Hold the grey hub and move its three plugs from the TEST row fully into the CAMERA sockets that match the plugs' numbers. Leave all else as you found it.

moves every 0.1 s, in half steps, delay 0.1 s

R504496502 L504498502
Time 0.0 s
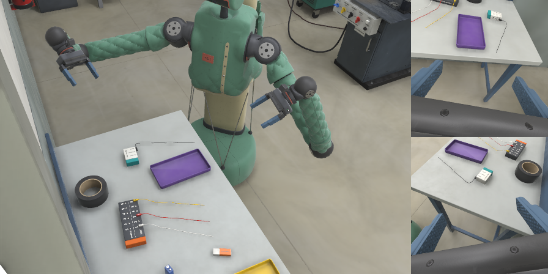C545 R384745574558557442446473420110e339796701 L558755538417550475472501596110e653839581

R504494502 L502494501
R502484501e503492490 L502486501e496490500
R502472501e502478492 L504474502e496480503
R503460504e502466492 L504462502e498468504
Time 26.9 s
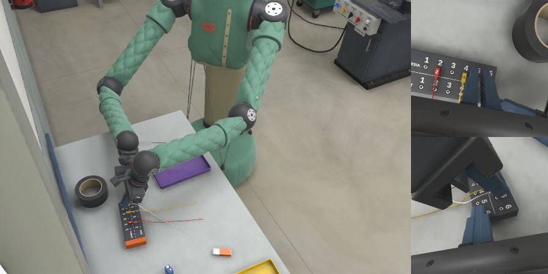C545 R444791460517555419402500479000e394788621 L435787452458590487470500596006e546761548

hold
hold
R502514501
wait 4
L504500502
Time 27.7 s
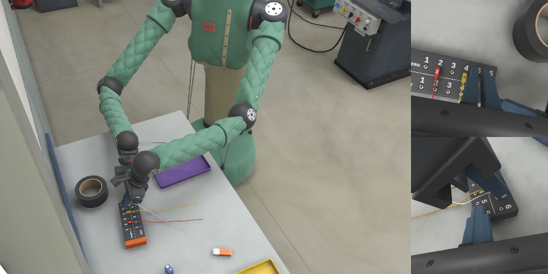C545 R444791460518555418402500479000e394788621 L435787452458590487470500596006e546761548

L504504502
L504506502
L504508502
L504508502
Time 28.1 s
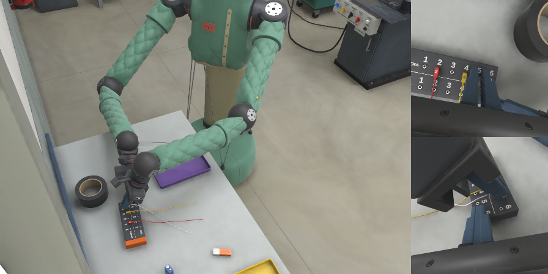C545 R444791460518555418402500479000e394788621 L435788452458590487470500596006e546762548

L504512502
L502514501
L502514501
L502518501
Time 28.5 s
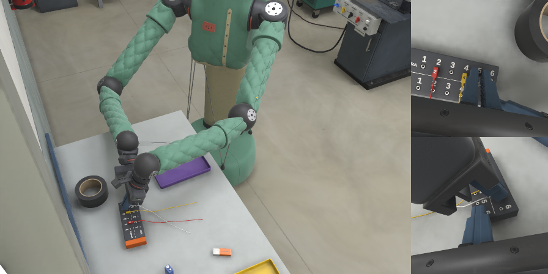C545 R444791460518555418402500479000e394788621 L435790452458590487470500596006e547763549

L504520502
hold
R502498501500500500500 L504498502
hold
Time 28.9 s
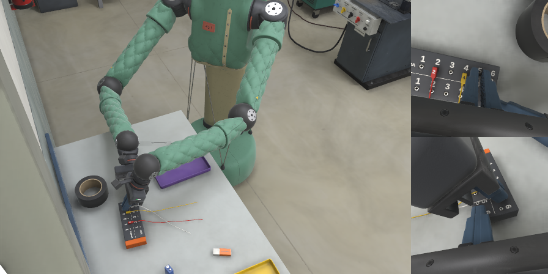C545 R444791460518555418402500479000e394788621 L435791452457590487471500596006e547763549

hold
hold
hold
hold
R504502502 L504498502
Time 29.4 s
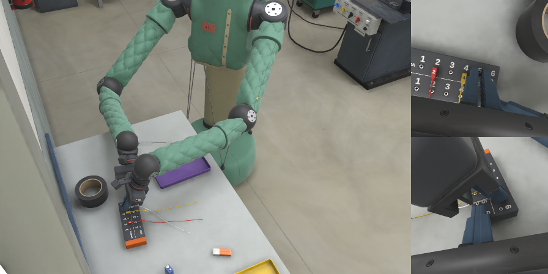C545 R444791460518555418402500479000e394788622 L435791452458590487470500596006e547763549

R504506502
R502510501
R502514501
hold
hold
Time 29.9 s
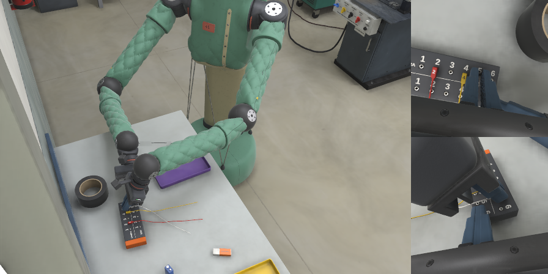C545 R444791460518554418402500479000e394788622 L435791452458590487470500596006e547763549

hold
L504496502500500500510
L504496502500500500506
hold
hold
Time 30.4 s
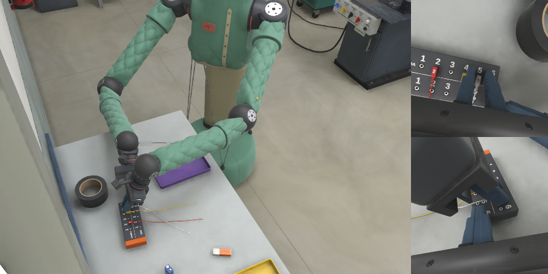C545 R444791460518554418402500479000e394789622 L435791452458590487470500596012e547763549

hold
R502504501 L502488501
R504492502 L502480501
R503472504 L505466503
R504448511502500501510 L510454507500500500503
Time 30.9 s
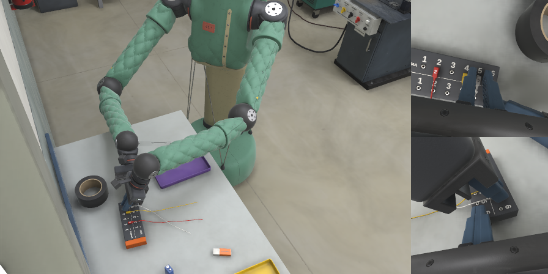C545 R444791460518554418402500479000e394788622 L435789452458590487470500596012e547762548

R502436528500500500506 L521442513
R502438544500500500529 L532442516500500500525
R502448550 L537450516
R500452549500500500540 L533458514500500500535
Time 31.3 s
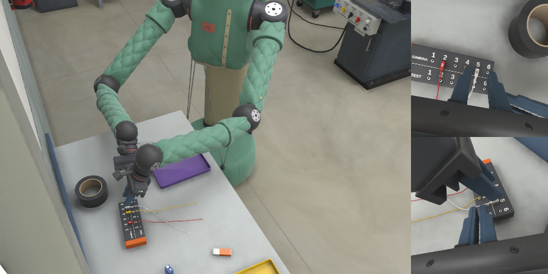C545 R444780465518555418402500479002e390785623 L439779454458590487470500596036e552761546

R499462542500500500540 L528468512
R502470532500500500540 L522474509500500500520
R503478524502500501537 L519480507e493498501
R503484515 L513486505
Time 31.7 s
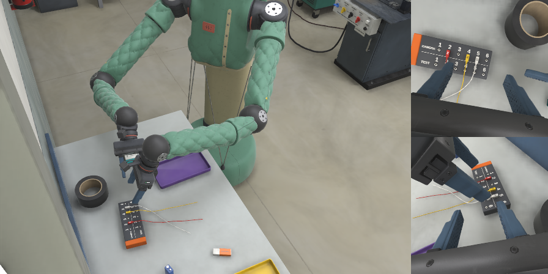C545 R443772474517555418402500479064e385784627 L444772456458590486470501595080e558761545

R503492508
L505496503
hold
hold
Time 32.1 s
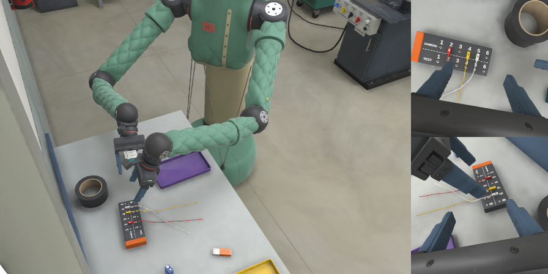C545 R443770476517555419402500479080e384784628 L446771456458590486470501595080e558762545

R504496502
hold
hold
L504494502
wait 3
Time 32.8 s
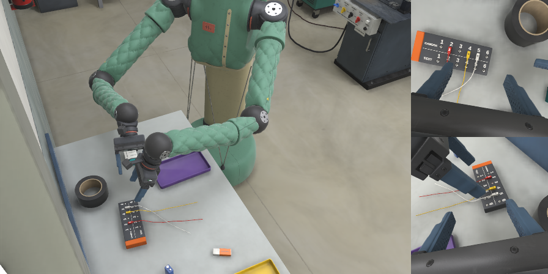C545 R443770476517555419402500479080e384784628 L446770456458590486470501595080e559761545

hold
hold
hold
hold
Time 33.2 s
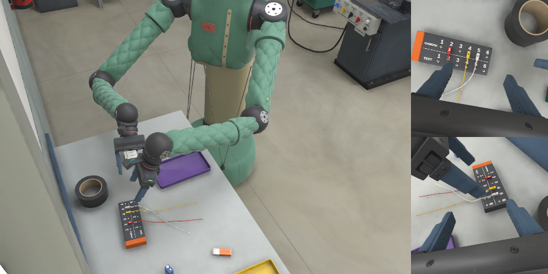C545 R443770476517555419402500479080e384784628 L446770456458590486470501595080e559761545

hold
hold
hold
hold
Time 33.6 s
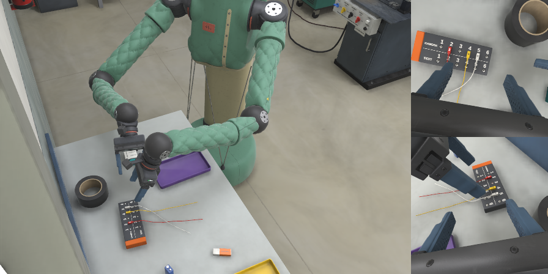C545 R443770476517555419402500479080e384784628 L446770456458590486470501595080e559761545

done
